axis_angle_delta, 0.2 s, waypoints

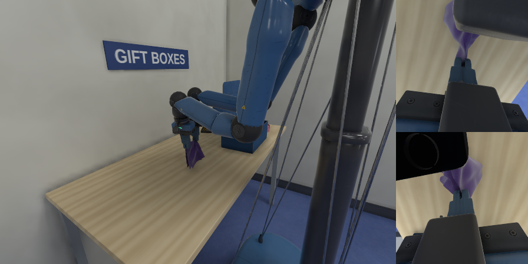R 473 22 143, -1 6 -100, 98 18 0, 2. L 455 118 144, 4 -21 -98, -98 -19 0, 4. Base. Camera -65 743 471, 56 -77 -31, -82 -57 -4

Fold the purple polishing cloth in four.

right position: 0.0 -0.1 0.1; rotation: -0.98 -0.05 -0.18 0.1; gripper: 0.0
left position: 0.0 0.0 0.0; rotation: 0.71 0.27 0.65 0.2; gripper: 0.0
